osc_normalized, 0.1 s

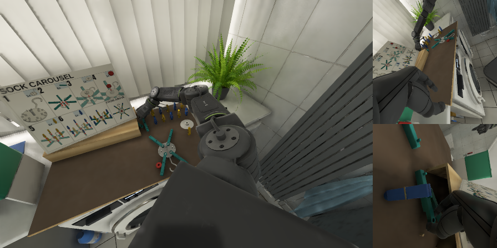R 597 -449 34, 49 -8 -86, 17 99 0, 4, tips 13 28 104, 13 51 105, 6 38 53, -8 35 47, -18 35 43. L 524 219 204, 0 -1 -100, -1 100 -1, 14, tips 12 -21 104, 12 -58 105, 6 -36 62, -8 -34 55, -18 -33 50. Base. Head -63 47. Camera 92 -72 583, 31 -61 -73, -89 -46 0

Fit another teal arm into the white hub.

[-0.001, 0.001, 0.070, 0.000, 0.000, 0.000, 1.00, 0.000, 0.000, 0.000, 0.000, 0.000, 0.000, 0.000, 0.000, 0.000, 0.000, 0.000, 0.000, 0.000, 0.000, 0.000, 0.000, 0.000, 0.000, 0.000, 0.000, 0.000, 0.67, 0.000, 0.000, 0.000, 0.000, 0.000, 0.000, 0.000, 0.000, 0.000, 0.000, 0.000, 0.000, 0.000, 0.000, 0.000, 0.000, 0.000, 0.000, 0.000, 0.000]
